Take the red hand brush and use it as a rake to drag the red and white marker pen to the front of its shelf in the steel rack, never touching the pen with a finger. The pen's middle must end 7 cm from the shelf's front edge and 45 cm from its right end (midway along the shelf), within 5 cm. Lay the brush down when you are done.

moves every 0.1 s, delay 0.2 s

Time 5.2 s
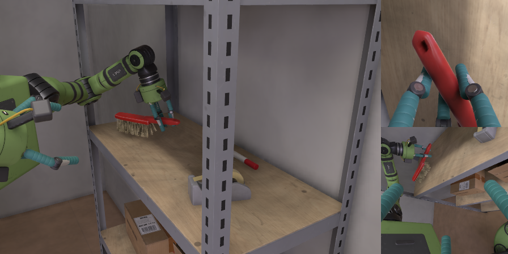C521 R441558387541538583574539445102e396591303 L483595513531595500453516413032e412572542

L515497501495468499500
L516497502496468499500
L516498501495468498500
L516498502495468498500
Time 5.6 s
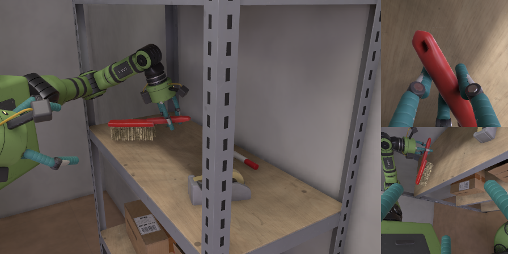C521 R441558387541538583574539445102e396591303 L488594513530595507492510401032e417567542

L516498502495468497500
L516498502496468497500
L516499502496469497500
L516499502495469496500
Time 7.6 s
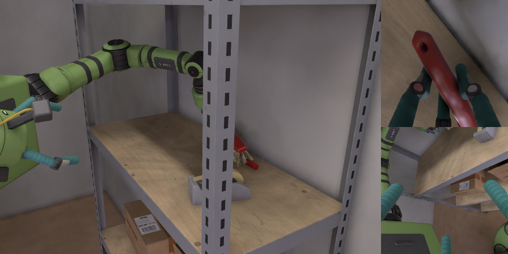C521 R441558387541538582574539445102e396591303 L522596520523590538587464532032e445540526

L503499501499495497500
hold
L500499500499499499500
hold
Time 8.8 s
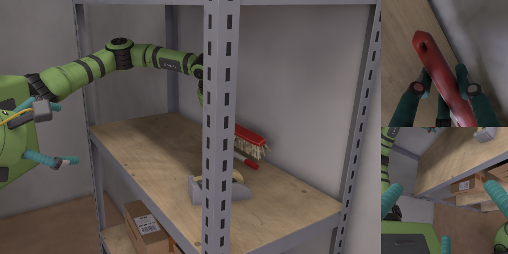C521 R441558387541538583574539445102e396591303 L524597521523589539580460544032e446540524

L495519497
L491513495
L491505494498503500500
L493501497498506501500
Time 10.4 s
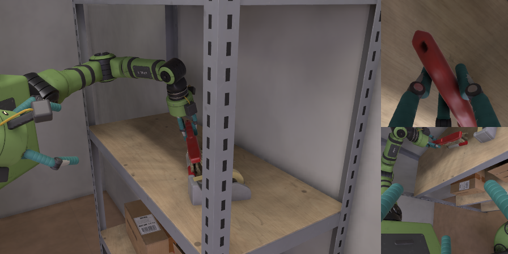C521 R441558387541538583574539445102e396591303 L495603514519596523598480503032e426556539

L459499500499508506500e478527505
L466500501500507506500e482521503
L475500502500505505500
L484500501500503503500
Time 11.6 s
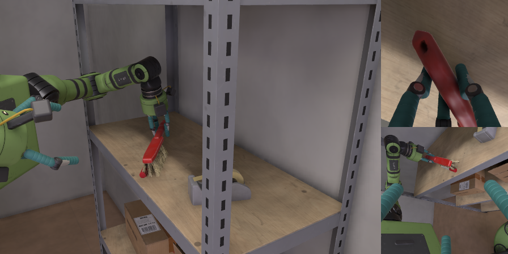C521 R441558387541538583574539445102e396591303 L476603515512597521599490489032e416570542

L508499499499500501500
L515499498499500503500
L522499497500501504500
L525499497500501506500
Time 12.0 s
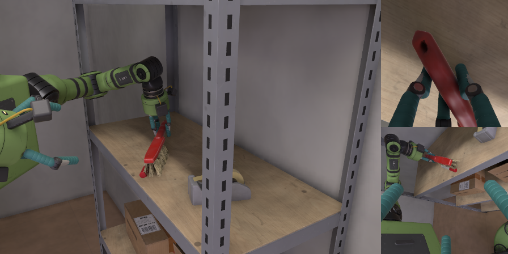C521 R441558387541538583574539445102e396591303 L478603514511597521599492489032e418567542

L524499497500501506500
L517501497499501505500
L510503498
L504503499
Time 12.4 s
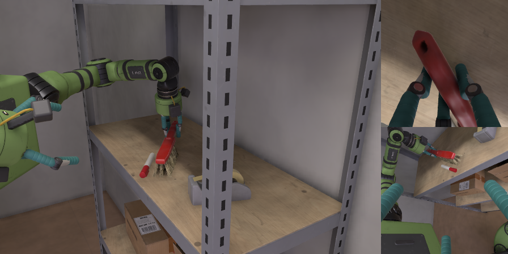C521 R441558387541538583574539445102e396591303 L487604513503597522599499488032e427555539

hold
hold
L500500500500500500500
hold
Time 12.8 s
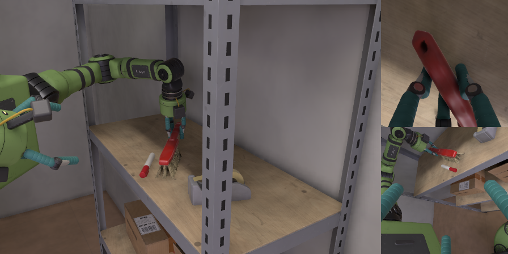C521 R441558387541538583574539445102e396591303 L488604513503598521599500487032e428554539

L500500500501500500538
hold
hold
hold
L500499500
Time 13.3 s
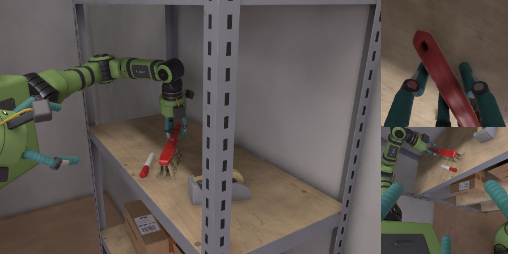C521 R441558387541538583574539445102e396591303 L488604513503597522599500487066e428554539

L500495499
L499488497500500500504
L499476495499500498500
L499466493498501495504
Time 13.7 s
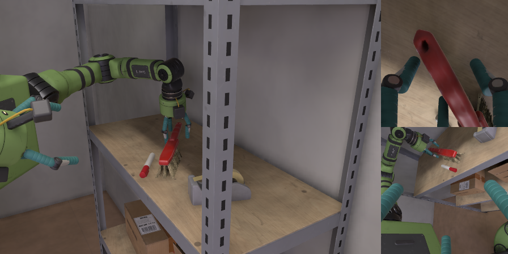C521 R441558387541538583574539445102e396591303 L488604513503597522599500487070e428553538

L499463493497502491500
L498465495496503487500
L497470497495504485500
L497473499496503486504
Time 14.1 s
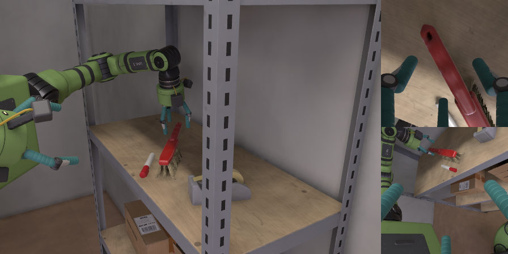C521 R441558387541538583574539445102e396591303 L488592510511597519599492486076e426554540

L497478500497502491500
L497482501499501495500
L498490500499501498500
L499496500
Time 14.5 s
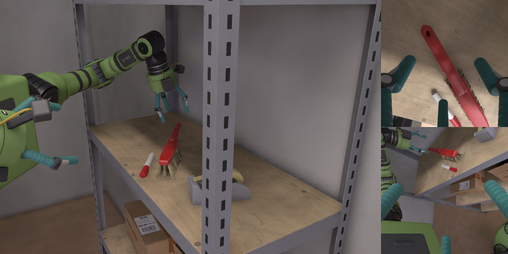C521 R441558387541538583574539445102e396591303 L486582510527595514596476483080e422560541

hold
hold
hold
hold
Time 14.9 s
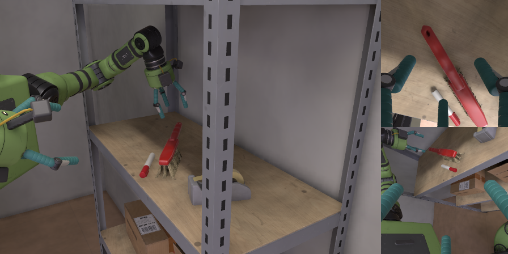C521 R441558387541538583574539445102e396591303 L486581510528595513595475483080e422560541

hold
hold
hold
hold
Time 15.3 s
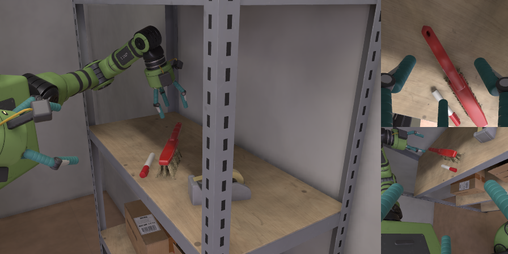C521 R441558387541538583574539445102e396591303 L486581510528595513595475483080e422560541

hold
hold
hold
hold
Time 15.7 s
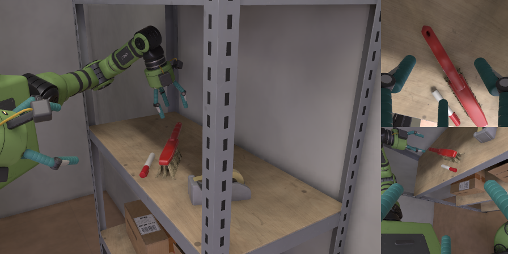C521 R441558387541538583574539445102e396591303 L486581510528595513595475483080e422560541

done
